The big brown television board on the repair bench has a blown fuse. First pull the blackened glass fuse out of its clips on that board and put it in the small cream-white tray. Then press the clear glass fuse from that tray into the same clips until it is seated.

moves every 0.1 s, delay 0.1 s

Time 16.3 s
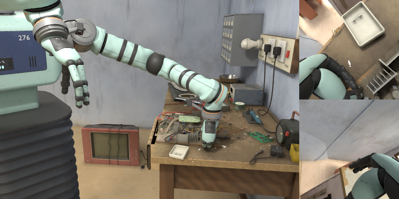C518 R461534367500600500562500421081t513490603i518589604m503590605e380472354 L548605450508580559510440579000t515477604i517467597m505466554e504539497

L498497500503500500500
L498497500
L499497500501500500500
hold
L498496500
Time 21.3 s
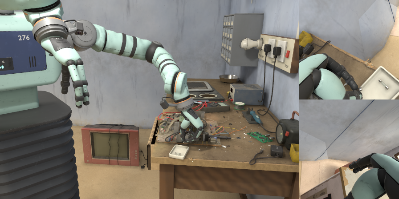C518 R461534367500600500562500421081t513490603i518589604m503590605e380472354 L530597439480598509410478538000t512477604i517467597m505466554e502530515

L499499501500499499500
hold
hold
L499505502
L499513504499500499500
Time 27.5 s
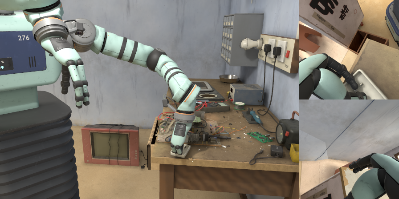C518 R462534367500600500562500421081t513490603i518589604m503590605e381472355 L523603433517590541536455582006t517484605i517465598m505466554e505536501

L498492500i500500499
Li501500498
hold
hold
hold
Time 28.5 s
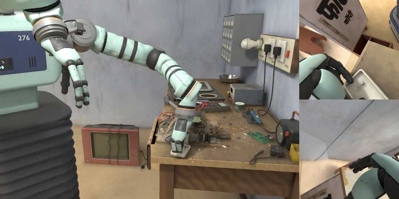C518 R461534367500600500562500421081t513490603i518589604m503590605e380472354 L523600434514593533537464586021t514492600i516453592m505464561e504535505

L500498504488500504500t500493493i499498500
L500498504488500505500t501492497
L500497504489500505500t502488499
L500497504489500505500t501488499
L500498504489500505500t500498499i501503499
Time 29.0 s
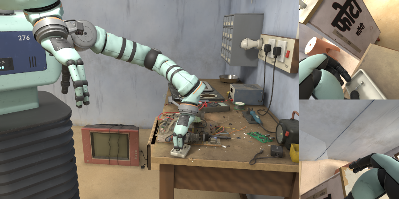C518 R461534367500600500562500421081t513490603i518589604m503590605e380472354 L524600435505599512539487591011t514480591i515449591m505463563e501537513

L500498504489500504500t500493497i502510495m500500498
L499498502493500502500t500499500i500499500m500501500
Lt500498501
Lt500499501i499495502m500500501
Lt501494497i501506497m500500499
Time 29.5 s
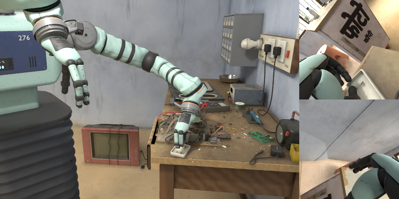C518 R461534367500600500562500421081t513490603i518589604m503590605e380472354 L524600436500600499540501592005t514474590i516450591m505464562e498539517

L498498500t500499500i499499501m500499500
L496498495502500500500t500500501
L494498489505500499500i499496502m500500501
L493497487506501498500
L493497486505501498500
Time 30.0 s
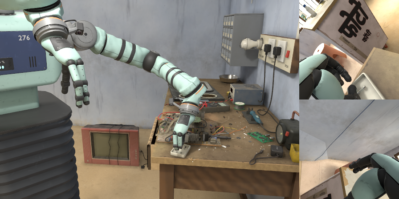C518 R461534367500600500562500421081t513490603i518589604m503590605e380472354 L522600433501600504540496592003t515472590i515449592m505463563e499539514

L493497487505501498500
L493497488505501498500
L496497493503500498500
L498498498
hold
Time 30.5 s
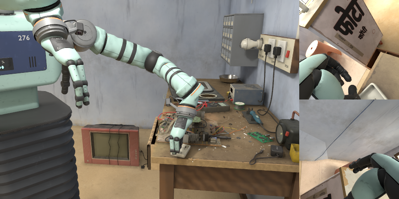C518 R461534367500600500562500421081t513490603i518589604m503590605e380472354 L520599427505599512541487590003t515472591i515449592m505464563e501538508

hold
Lt503506510i502510502m500503491
hold
Li502511500
Lt501504505i500512495
Lt500504504i499513493
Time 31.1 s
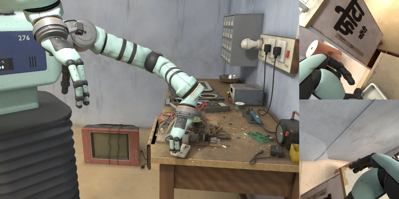C518 R461534367500600500562500421081t513490603i518589604m503590605e380472354 L520599427505599511541488591003t517478600i517459594m505466554e501539508

Lt500504503i499510494
Lt500503502
Lt500502501
hold
Lt500501500
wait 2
L499502500
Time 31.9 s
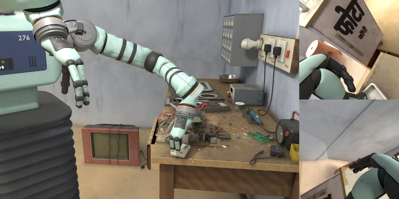C518 R461534367500600500562500421081t513490603i518589604m503590605e380472354 L520599427505599511541488591002t517484604i516472586m505467554e501539508

L499506500
L499507501
L499505501
L499501502
L500499503
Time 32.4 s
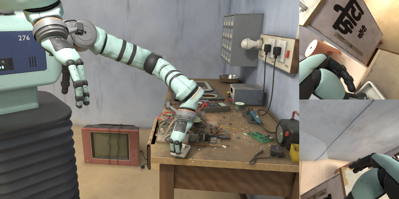C518 R461534367500600500562500421081t513490603i518589604m503590605e380472354 L520602428505599511541488591002t517484604i516472586m505467554e501540508

L501498503
L501498504
L500498504
L500498504
L500498504
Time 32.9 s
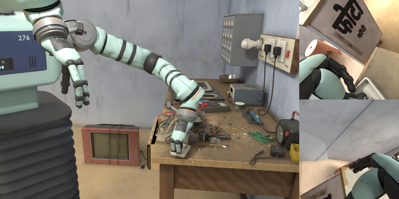C518 R461534367500600500562500421081t513490603i518589604m503590605e380472354 L521603429505599511541488591002t517484604i516472586m505467554e501540509

L501498504
L501498504
L500498503
hold
L499496501
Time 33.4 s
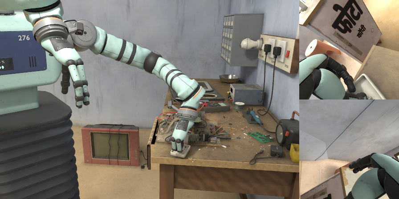C518 R461534367500600500562500421081t513490603i518589604m503590605e380472354 L522602431505599511541488591002t517484604i516472586m505467554e500539510

L499494500
L498492500
L498491500
L499491500
hold
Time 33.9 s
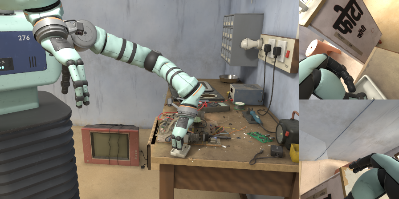C518 R461534367500600500562500421081t513490603i518589604m503590605e380472354 L522600431505599511541488591002t517484604i516472586m505467554e501538510

hold
hold
L500498505497501501500t497510497i500480505m500497509
L502498510495501502500t496508491i499476505
L503499513495501502500t496504487i498481504
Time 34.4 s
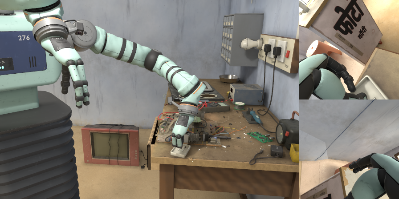C518 R461534367500600500562500421081t513490603i518589604m503590605e380472354 L522599432504599510541490590007t517486604i517468588m505466556e501537511

L503500512495501501500t498498489
L503500512495501501500t499495494
L503499511495501502500t501492498
L502498507t501488499
Lt501488500
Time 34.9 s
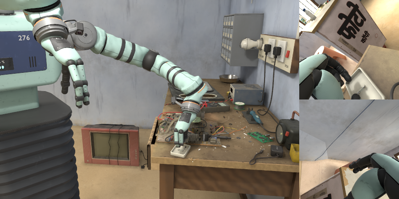C518 R461534367500600500562500421081t513490603i518589604m503590605e380472354 L525599438500600499543501590015t514483591i515449592m505464563e498538517

Lt500498499i500502499m500500499
Lt501493497i502509495m500500498
Lt500498500i500499500m500500499
L498500500m500500501
L498506500500501500500t500500501i499497502m500500501
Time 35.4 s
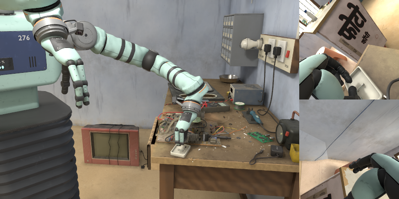C518 R461534367500600500562500421081t513490603i518589604m503590605e380472354 L525599439500600499543500590002t515473589i516454589m505464561e498538517

L498511500t501493496i501507496m500500499
L498511500t500499500i499499500m500499500
L498508500i499497501m500500501
L499505500m500500501
L499503500
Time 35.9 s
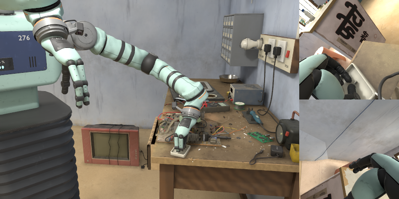C518 R461534367500600500562500421081t513490603i518589604m503590605e380472354 L524605438500600499544501590002t515471590i515451591m505463562e497542516

hold
L499500501501500500500
Li500499501
hold
Lt500496500i500502501
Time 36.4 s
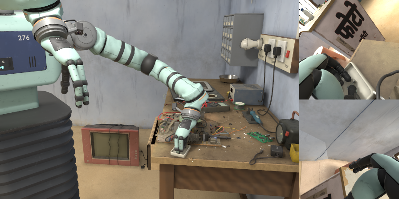C518 R461534367500600500562500421081t513490603i518589604m503590605e380472354 L525606438500600500544500590003t515472590i515450591m505463563e497542515

Lt500495500i500504501
hold
Lt500497501i500504501
Lt500497501i500502501
Lt500500499i500501500
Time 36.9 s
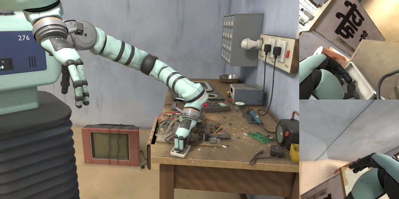C518 R461534367500600500562500421081t513490603i518589604m503590605e380472354 L525606438500600500544500590000t515468590i516454591m505464562e497542515

Lt501498498i501502498m500500497
hold
Lt501497498i501503499m500500497
Lt500497499m500500497
L498499501
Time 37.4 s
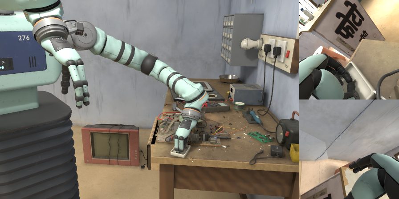C518 R461534367500600500562500421081t513490603i518589604m503590605e381472354 L525606438500600500544500590000t515467590i516454591m505463559e497542515

L498497501i500503499m500500497
L498495500
L499492500
L499490500500498500500m500499498
L499490498500493500500
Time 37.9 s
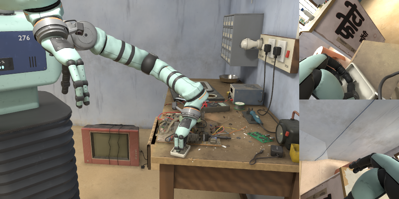C518 R462534367500600500562500421081t513490603i518589604m503590605e380472354 L525604438500600500544500590000t515468590i516454591m505463556e497541516

L499491496500488500500
L500494494499484500500
L500497494499482500500
L500498494500481500500
L500498494500481500500
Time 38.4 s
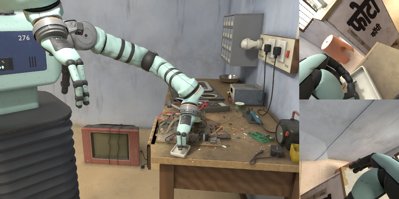C518 R461534367500600500562500421081t513490603i518589604m503590605e380472354 L525602436500600500522500598000t515468590i516454591m505462554e497539519

L500499494500481499500
L499498494500481499500
L499498494500482500500
L499498494500482500500
L500499494500482500500
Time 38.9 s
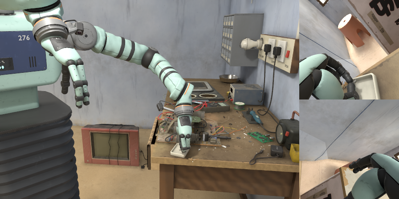C518 R461534367500600500562500421081t513490603i518589604m503590605e380472354 L526602432500600500483500598000t515468590i516454591m505462554e497536520

L500500494500483500500
L499500496499490500500
hold
hold
L499498501500499500500
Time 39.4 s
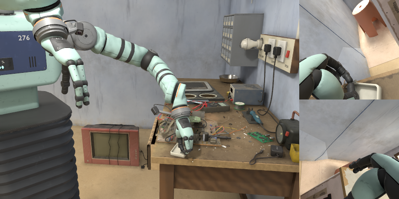C518 R461534367500600500562500421081t513490603i518589604m503590605e380472354 L526602430500600499464500593000t515468590i516454591m505462554e496539520

L499499501501496500500
L499500500501493499500
L499501500500494499500
L499501500
L499500501
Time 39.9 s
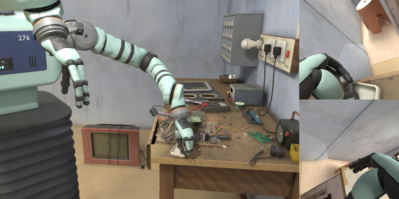C518 R461534367500600500562500421081t513490603i518589604m503590605e380472354 L526603430500600500457500590000t515468590i516454591m505462554e495541520

hold
L499499500
hold
hold
hold
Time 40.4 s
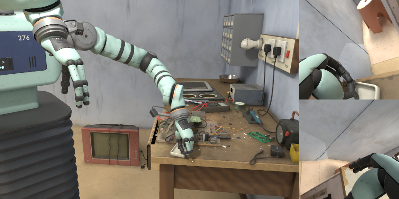C518 R461534367500600500562500421081t513490603i518589604m503590605e380472354 L526603430500600500457500590000t514468590i516454592m505462554e495541520

Lt501498499i500502499
Lt501500500i500501500
Lt500501500i500499500
Lt500502500i500498500
Lt500503500i500497500
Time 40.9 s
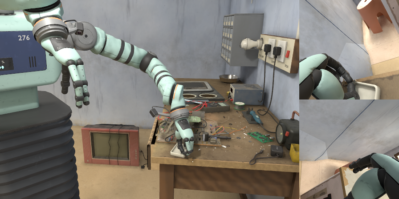C518 R461534367500600500562500421081t513490603i518589604m503590605e380472354 L526603430500600500457500590000t515468590i516454592m505462554e495541520

Lt500503500i500497500
Lt500503500i500496500m500500501
hold
Li499498500m500501503
Lm500501504
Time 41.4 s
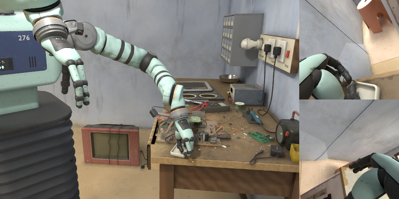C518 R461534367500600500562500421081t513490603i518589604m503590605e380472354 L526604430500600500457500590004t515472590i516449591m505462555e495541520

L499497500t500501500m500500505
L499495500m500500505
L499493500m500500502
L499491501m500500502
L499491501
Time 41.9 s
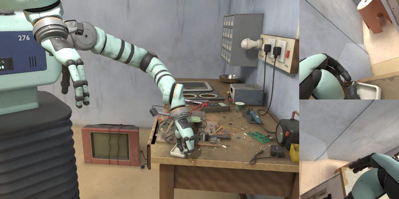C518 R461534367500600500562500421081t513490603i518589604m503590605e380472354 L526602430500600500457500590005t515473590i515448592m505463561e496540520

L498491500
L498493500
L499496500
hold
hold
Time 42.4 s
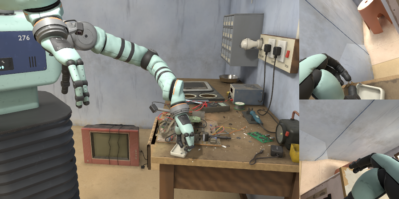C518 R461534367500600500562500421081t513490603i518589604m503590605e380472354 L526599430500600500457500590005t515473590i515448592m505463562e496538520

hold
Lt504501509i503510502m499503492
hold
Lt502502507i501510501
Lt500503505i499510500
Lt499504504i499510499m500500499
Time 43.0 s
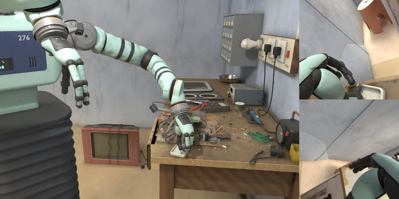C518 R461534367500600500562500421081t513490603i518589604m503590605e380472354 L526599430500600500457500590000t518475599i517459594m504466554e496538520

Lt500503503i500508500
Lt500503502i500502502
Lt500503502i500499504
hold
Lt500502501
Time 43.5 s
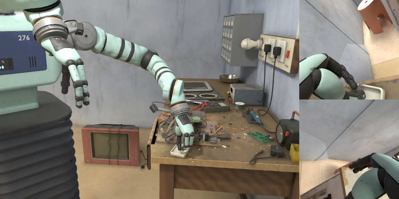C518 R461534367500600500562500421081t513490603i518589604m503590605e380472354 L526599430500600500457500590003t517481604i517465597m504466554e496538520

hold
hold
L499496499504500502500
L500495497508501504500
L501496496510502504500
L501496496510502504500
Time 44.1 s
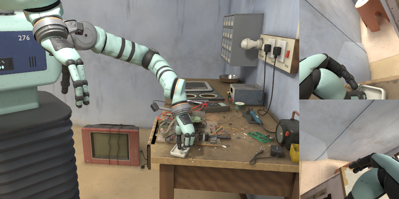C518 R461534367500600500562500421081t513490603i518589604m503590605e380472354 L526599430497600506458494590004t517482604i517465598m504466554e498537518

L500495496510502504500
L500495496510502505500
L501495497510502504500
L501496497509502504500
L500496496509501504500
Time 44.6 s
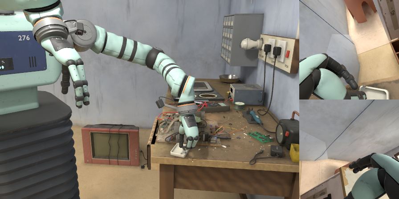C518 R461534367500600500562500421081t513490603i518589604m503590605e380472354 L527597428490596525463473589004t517482604i517465598m504466554e503535508

L500496496509501503500
L500496498506501502500
hold
hold
hold
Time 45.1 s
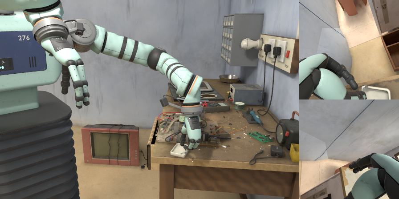C518 R461534367500600500562500421081t513490603i518589604m503590605e380472354 L528596427485592537466461585004t517482604i517465598m504466554e505534501

L499505501
L499512500500501500500
L499512500
L499508501
L499505501
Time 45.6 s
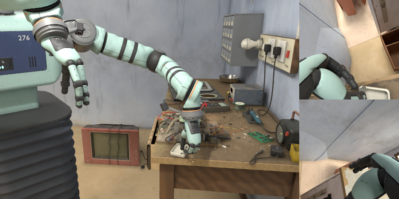C518 R461534367500600500562500421081t513490603i518589604m503590605e380472354 L528601427486592537467460586004t517482604i517465598m504466554e504537500

L498503501
hold
hold
Li500499500
Li501498500
Lt500494500
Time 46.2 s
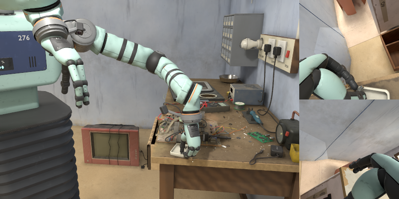C518 R461534367500600500562500421081t513490603i518589604m503590605e380472354 L528603428486592537467461586004t517482604i517466597m504466554e504538500

Lt500493500i501497500
Li500498501
Lt499495500i500499501
Lt499494500i499504499
Lt498494500i499504499
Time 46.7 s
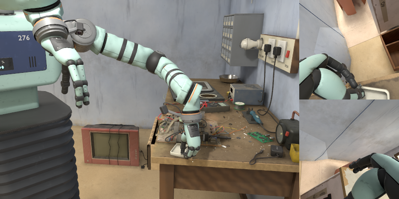C518 R461534367500600500562500421081t513490603i518589604m503590605e380472354 L528603428486592537467461586000t517477605i517464597m504466554e504538500

Lt499494499
Lt500494499i500504499
Lt502494499
hold
hold
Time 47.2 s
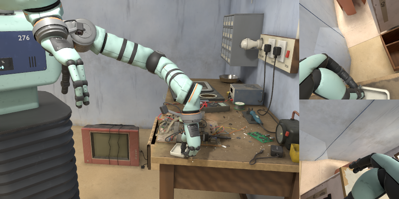C518 R461534367500600500562500421081t513490603i518589604m503590605e380472354 L528603428486592537467461586000t516477606i516466598m504466554e504538500

hold
L499498501
L499496501
L499494501
L498491502
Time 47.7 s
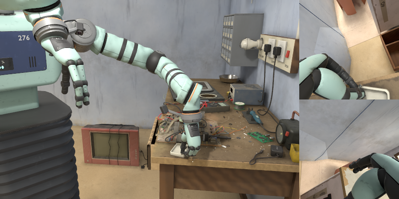C518 R461534367500600500562500421081t513490603i518589604m503590605e380472354 L528602428486592537467461586000t517477606i516466598m504466554e504538500

L497490503
L497490504
L498493504
hold
L498498500
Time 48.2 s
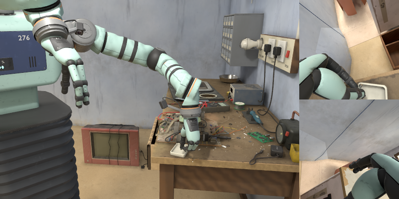C518 R461534367500600500562500421081t513490603i518589604m503590605e380472354 L527599429486592537467461586000t517477606i516466598m504466554e504535502

hold
L500496501500501500500
L504487506501502500500
L510479511502505500500
L518482516503514501500
L525491519505523501500
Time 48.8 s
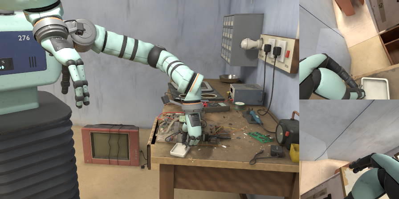C518 R461534367500600500562500421081t513490603i518589604m503590605e380472354 L530594432487591538470459586000t517477606i516466598m504466554e505532504

L527497520506526501500
L526500520506526500500
L523506521506524499500
L519513520507521498500
L511517515506512498500
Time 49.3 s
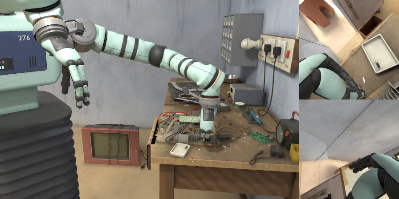C518 R462534367500600500562500421081t513490603i518589604m503590605e380472354 L545594443506587549511451586000t517477606i516466598m504466554e506531501

L503515509504504499500
L499509504503501499500
hold
hold
hold
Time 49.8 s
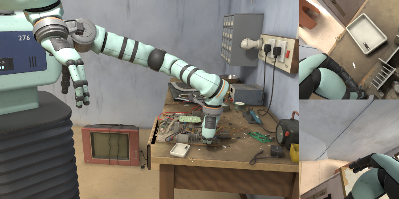C518 R461534367500600500562500421081t513490603i518589604m503590605e380472354 L548601448513583554520444581000t517477606i516466598m504466554e505535498

L498499502
L498501503500502500500
L498501503500503500500
L498501502
L498501502500501499500
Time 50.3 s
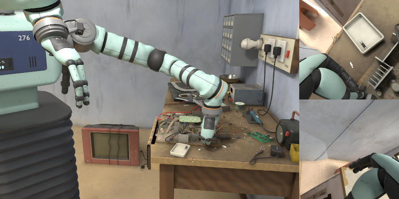C518 R461534367500600500562500421081t513490603i518589604m503590605e380472354 L548602449515583554522444580000t517477606i516466598m504466554e505535499

L498501501
L499501501500501500500
L499501501
hold
hold
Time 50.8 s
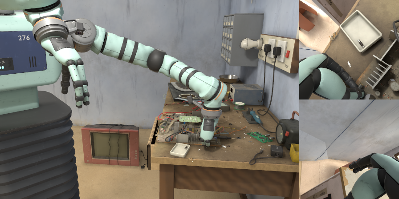C518 R461534367500600500562500421081t513490603i518589604m503590605e380472354 L548603449516583554522444580000t517477606i516466598m504466554e505536499

hold
L498498500
hold
L498499500
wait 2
L499498500
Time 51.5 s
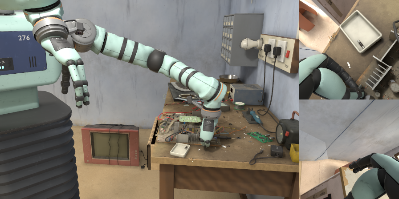C518 R461534367500600500562500421081t513490603i518589604m503590605e380472354 L548604449516583554522444580000t517477606i516466598m504466554e505536499

hold
hold
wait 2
L499499500
hold
hold
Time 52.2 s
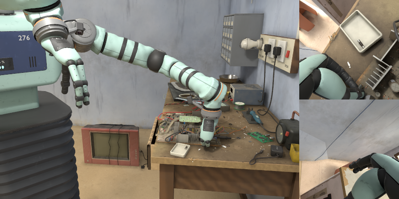C518 R461534367500600500562500421081t513490603i518589604m503590605e380472354 L548604449516583554522444580000t518477606i516466598m504466554e505536499

hold
hold
hold
hold
L499499500
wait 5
L499497500
